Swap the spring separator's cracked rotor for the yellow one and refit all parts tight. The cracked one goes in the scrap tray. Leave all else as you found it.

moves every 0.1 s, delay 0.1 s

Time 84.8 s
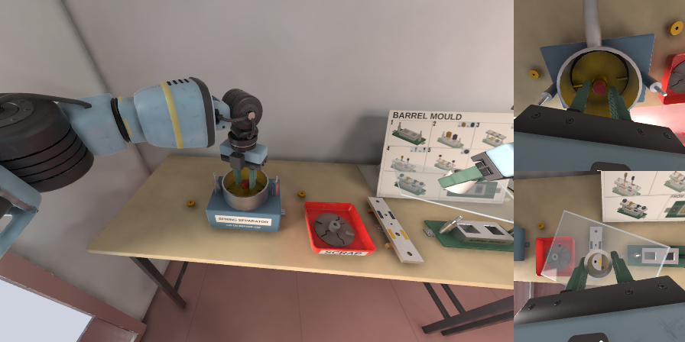C539 R607565319495589546599499513041e642542231 L492584342501600502592500460034e429527296 E502539

R453497509500496500500e491494531 L489461502500487500503
R449498510500495500500e488493534 L475464504500481500500
R447497511500495500500e485494536 L461473506500478500500
R448498510500496501500e481495537 L451490506500477500500
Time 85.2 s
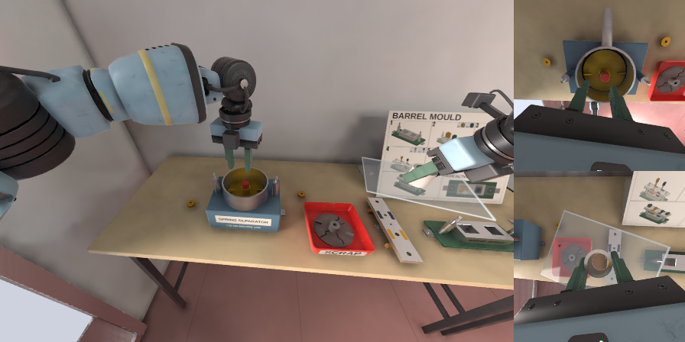C539 R587565324493589546598498519041e637540246 L484569343501600502598500481037e422520294 E502539

R448497510500496501500e478494537 L448503507500477500504
R448498511500495500500e475493537 L449516506500477500500
R449498511500495500500 L453525506500478500500
R448499510500495500500 L458533505499477500500
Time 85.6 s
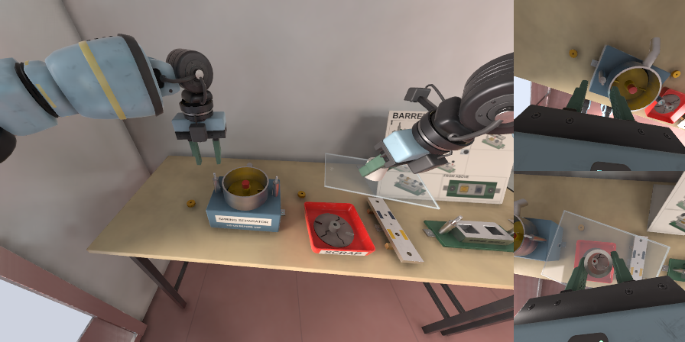C539 R567564328490589545597499524041e629538259 L465570346501600502599499512041e410520291 E502539

R448499510500496500500 L463538504500477500500
R449499510500496501500 L469543504500478500500
R448499511501495501500 L475546503500478500500
R448500511501495500500 L484544502500480500500e492515499
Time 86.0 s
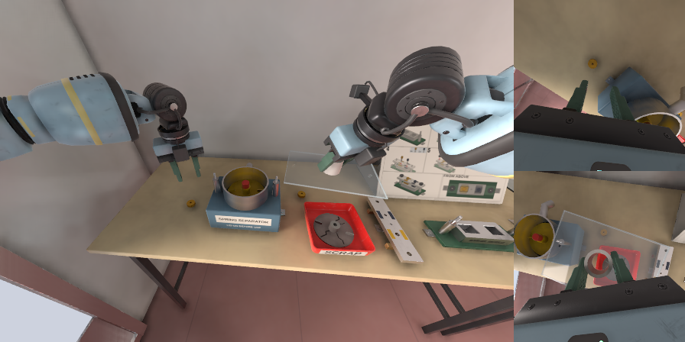C539 R544564333487589544595499530041e615536274 L448587348501600502589499545041e399528288 E502539

R448501510500495500500 L490539501500483500500
R449501510500496501500 L495526500500489500500
R449503510500496501500 L498515499500494500500
R449504510500495500500 L500508500501496500500
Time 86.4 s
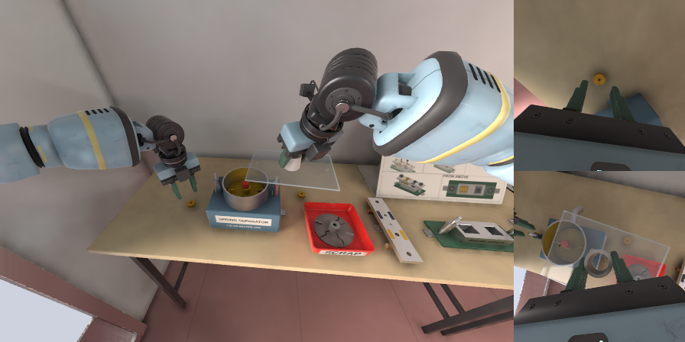C539 R519565339483589543593499538041e592535287 L443604349501600501575499566041e396535288 E502539

R449507510500495500500 L500506500500497500500
R455511509500496501500 L500503500
R464514507501497501500
R480515504501498500500
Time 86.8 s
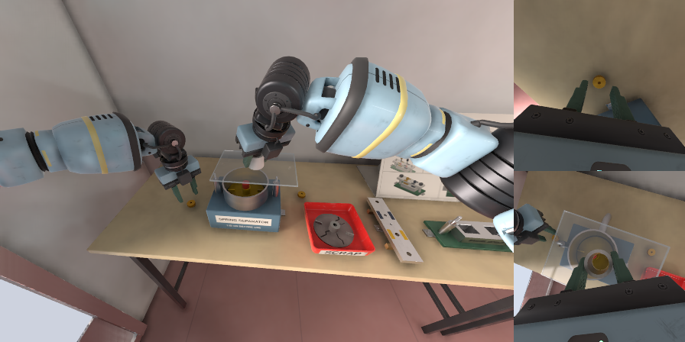C539 R498569344481589542590499543041e575537292 L443606349501600501572499569041e397536288 E502539

R493514501500499500500
R500508500
hold
hold
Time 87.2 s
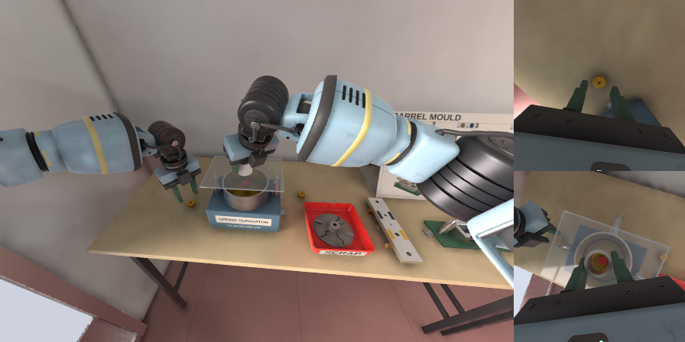C539 R494574345480589542589499545041e574539292 L443606349501600501572499569041e396536288 E502539

hold
R500501500
R500503500
R500505500
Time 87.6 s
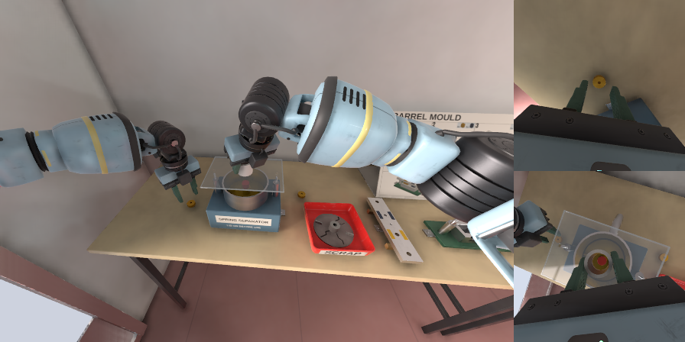C539 R494574345480589542589499545041e574539292 L443606349501600501572499569041e396536288 E502539

R500505500
R500505500
R500504499
R500502499
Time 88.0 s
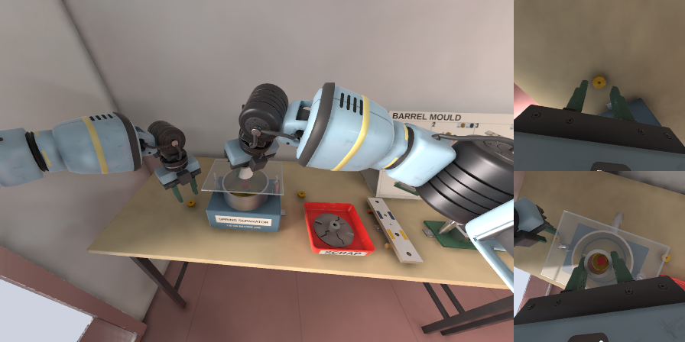C539 R494577345480589542589499545042e574540292 L443606349501600501572499569041e396536288 E502539

R500500500
hold
hold
R500505500
R500510500
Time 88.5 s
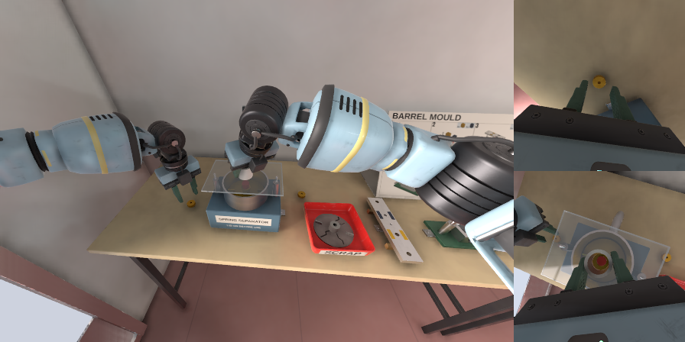C539 R494578345480589542589499545041e574541292 L443606349501600501572499569041e396536288 E502539

R500510500
R500507500
R500504499
hold
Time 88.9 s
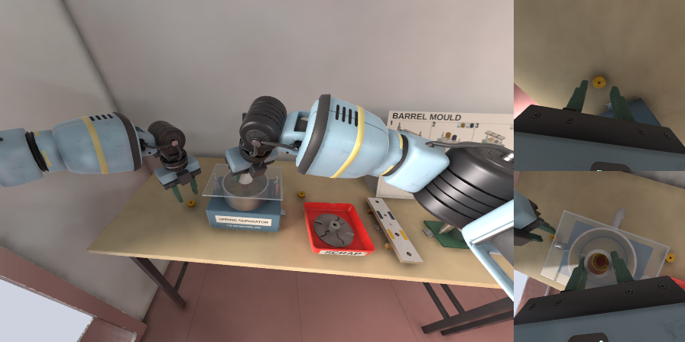C539 R494581345480589542589499545042e574543292 L443606349501600501572499569041e396536288 E502539

hold
hold
R500502501500500500519
hold
hold
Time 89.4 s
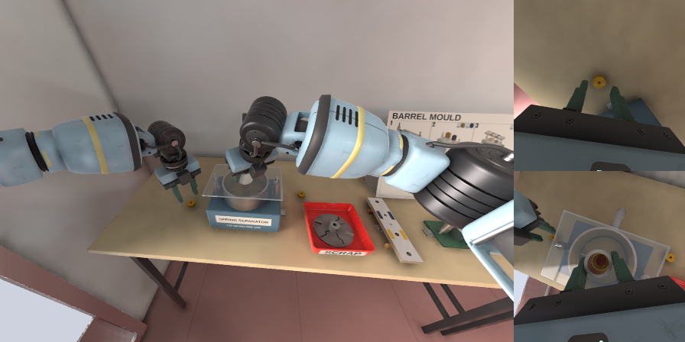C539 R494581345480589542589499545050e575543292 L443606349501600501572499569041e396536289 E502539

hold
hold
hold
R500491500
R501481500
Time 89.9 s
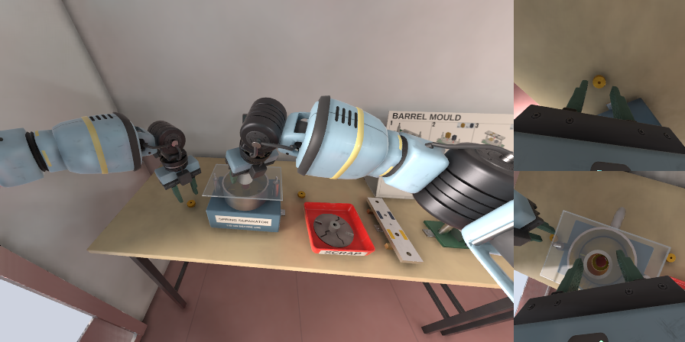C539 R494581345480589542589499545061e574543292 L443606349501600501572499569041e396536288 E502539

R503473500499501499500
R508471502497502499494
R524478508494503498500
R542489514491504498496
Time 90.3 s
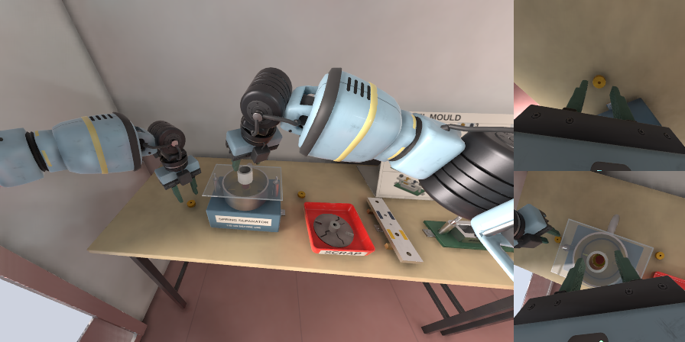C539 R497570346482590539590500543055e574537292 L443606349501600501572499569041e397536289 E502539

R550501516490505497500
R551510516490505497495
R549519515490505496500
R547526515491505496497
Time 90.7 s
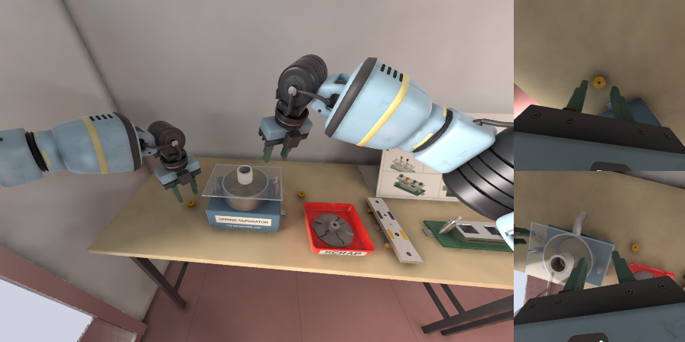C539 R519571352487596526593502536045e582536290 L443606349501600501572499569041e396536288 E502539

R542532514491505496500
R539537512490506496500
R533541510491506496500
R527545507491506496500
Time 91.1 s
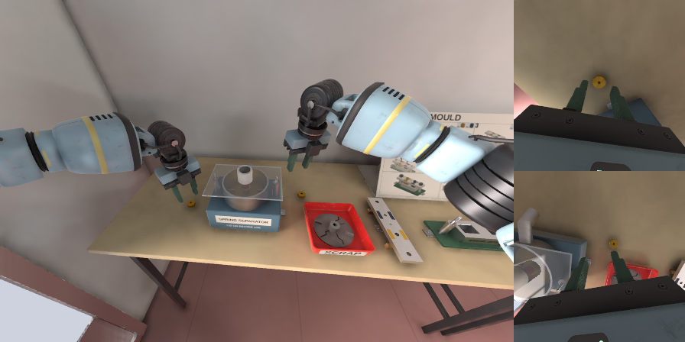C539 R539588357495599511596502527042e585544290 L443606349501600501572499569041e396536288 E502539

R518545504492505496500
R510539502494504496500
R504526501496503497500
R502515500
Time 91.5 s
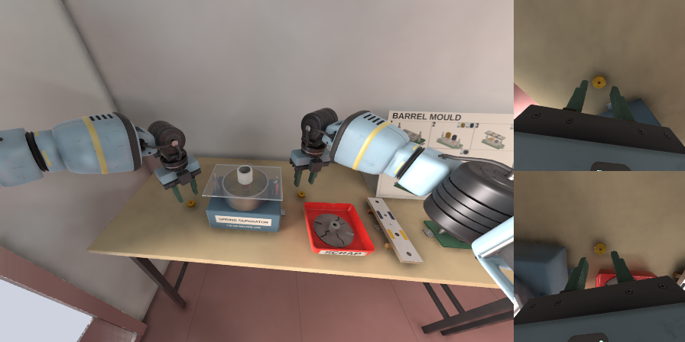C539 R544604358500600502598499521042e582550291 L443606349501600501572499569041e396536288 E502539

R501508500499501499500
R501506500
R499504500499500500500
hold
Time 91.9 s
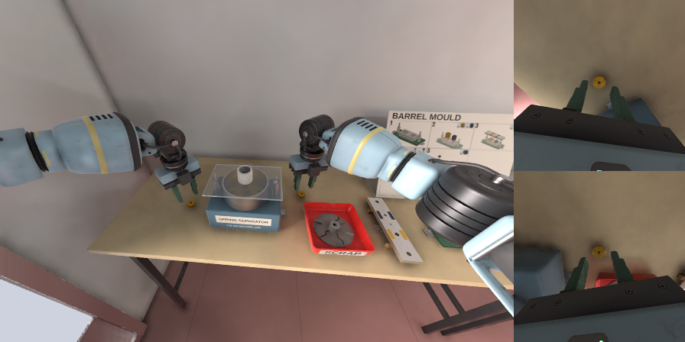C539 R545607358502600500598499520042e580552291 L443606349501600501572499569041e396536288 E502539

hold
hold
R500507499 L501508499
R500515499 L501515498
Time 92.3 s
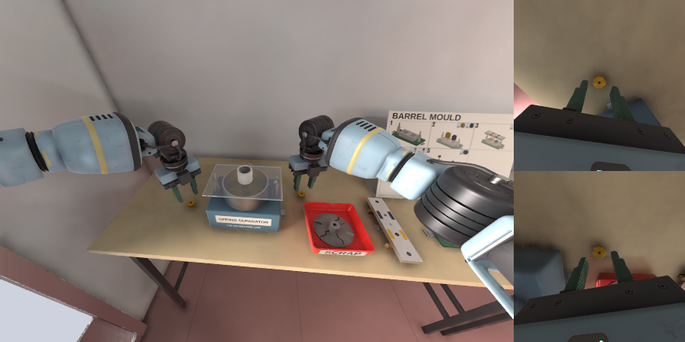C539 R545608358501600500598499520042e580552291 L443606349501600501572499569041e396536288 E502539

R500518499 L501518499
R500516500 L500517500
R500514500 L500514500
R500511500 L500511499
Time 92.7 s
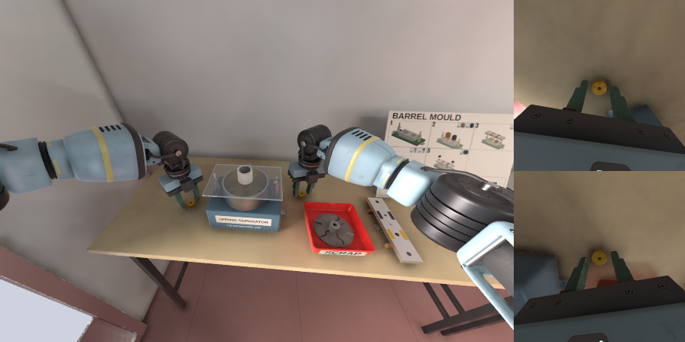C539 R545615358501600499598499520042e580556291 L443614348501600501572499569041e397539289 E502539

R500506500 L500506500
L500502500
hold
R500500500500500500460 L500500500500500500460
R500500500500500500460 L500500500
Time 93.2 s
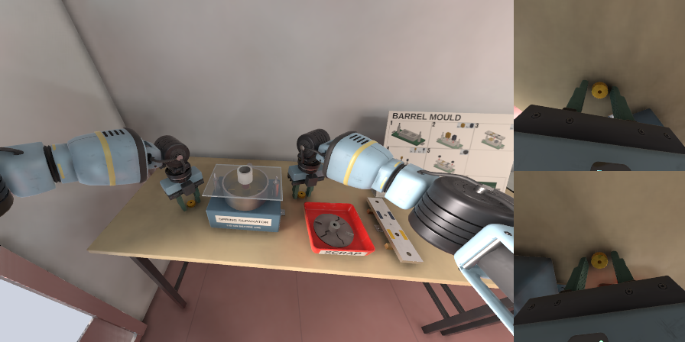C539 R545617358501600500598499520042e579557291 L443616348501600501572499569041e397541289 E502539

R500500500500500500460
hold
hold
R500500500500500500463
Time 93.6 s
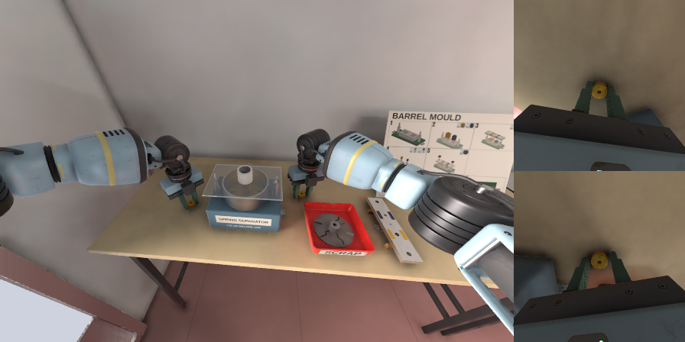C539 R545617358502600500598499520027e579557291 L443616348501600501572499569025e397541289 E502539

hold
hold
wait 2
R500490500 L501490500500498500500
R499479499500501500500 L502478500500495500500
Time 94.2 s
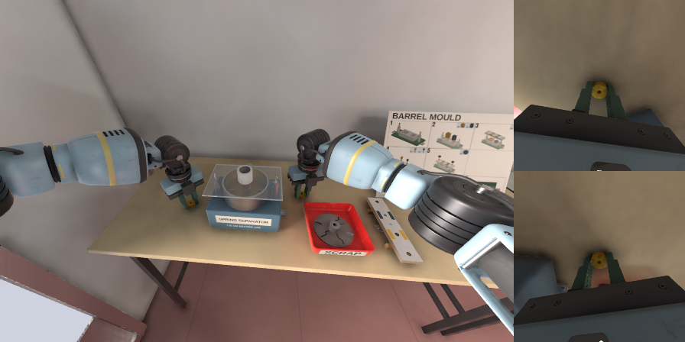C539 R545617358502600499598499520026e579557291 L443616348501600501572499569025e397541289 E502539

R496467497500503500500 L506467499500490500500
R492459494500504500500 L510462498500485500500
R488454491500504500500 L514459499500483500500
R485456489500504500500 L516460498500483500500e509477500
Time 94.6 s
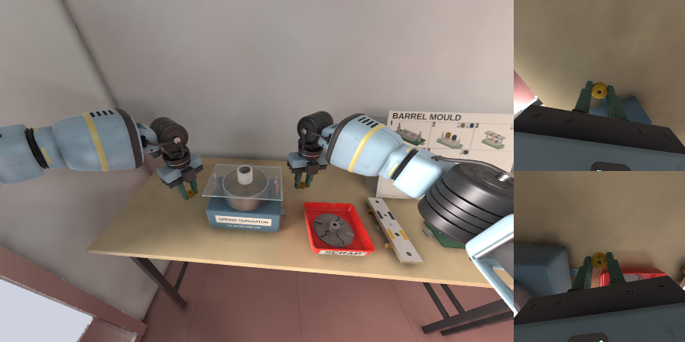C539 R542602356501600500599499516026e581551291 L446601348501600501559498581025e397535289 E502539

R482457488500504500500 L518460498500483501500
R479458486499504500500 L519462497499483501500
R477459485500504499500 L520462497499482500500
R475462483500504499500 L521463498500482500500
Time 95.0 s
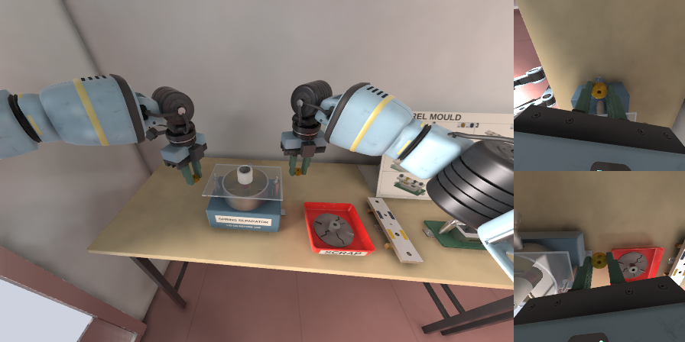C539 R533583351501600500600499509026e579541291 L455584346500600501536499593025e402525289 E502539

R472466481500505500500 L524464497500483500500
R470472480500505500500 L526468497500483500500
R475491484500504500500 L524485496500484500500
R482510488 L520504497500486500500
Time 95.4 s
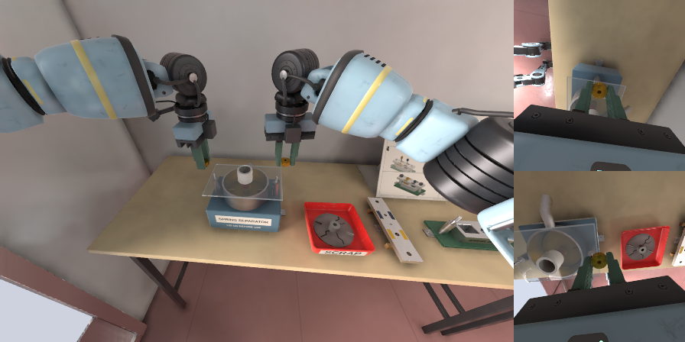C539 R520570342502600500600498502026e572534292 L466569345500600501507499600025e412517290 E502539

R490518494499502501500 L513513499500491500500
R497515498 L505514500
R500508500 L500509500500499499500
hold
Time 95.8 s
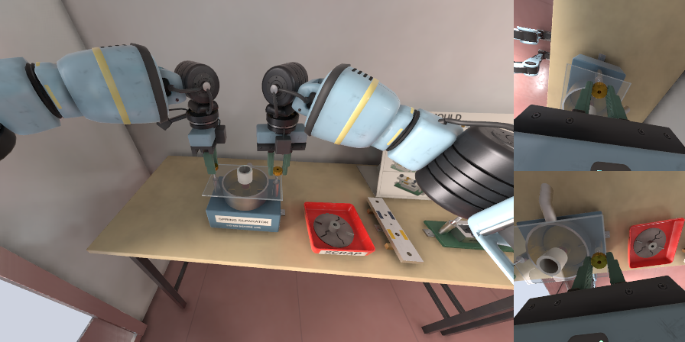C539 R517576341501600499600499500026e572537292 L470574344500600501499499600025e414518291 E502539

hold
hold
R500501500 L501501499
R500503500 L501503499
R500504500 L501504500
